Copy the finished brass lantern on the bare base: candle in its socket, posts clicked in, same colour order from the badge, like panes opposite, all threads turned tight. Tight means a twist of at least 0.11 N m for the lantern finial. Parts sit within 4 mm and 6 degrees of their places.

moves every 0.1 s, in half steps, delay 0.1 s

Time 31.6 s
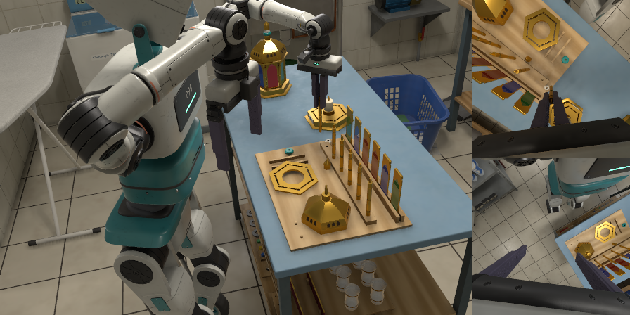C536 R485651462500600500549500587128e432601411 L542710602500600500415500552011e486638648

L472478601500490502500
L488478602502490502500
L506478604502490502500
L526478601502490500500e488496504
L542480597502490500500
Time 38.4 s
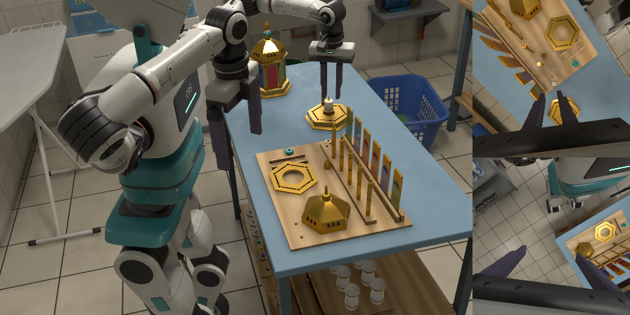C536 R485651462500600500549500587128e432601411 L551700593500600501406499533031e492632641

L500512406
L498528424
L499534456
L500530486
L500518498
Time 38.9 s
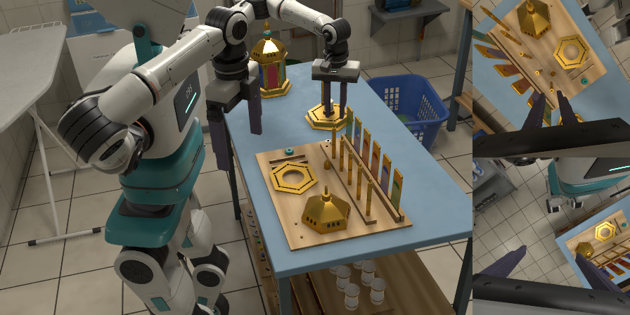C536 R485651462500600500549500587128e432601411 L551704573500600501406499533031e502631629

hold
hold
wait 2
L500508502
L498518502
L498534502
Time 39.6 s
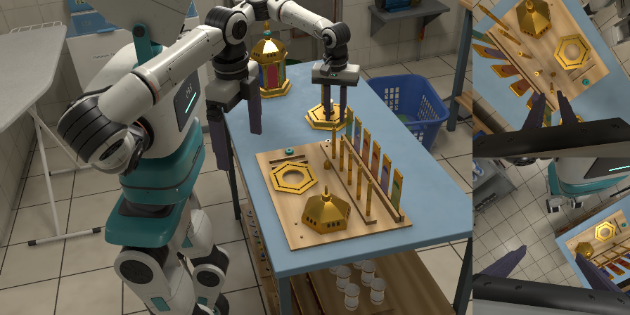C536 R485651462500600500549500587128e432601411 L551708573500600500406500533031e502632629

L498544502
L500546500
L500544500e504512498
L500532500e502504498
L500520500
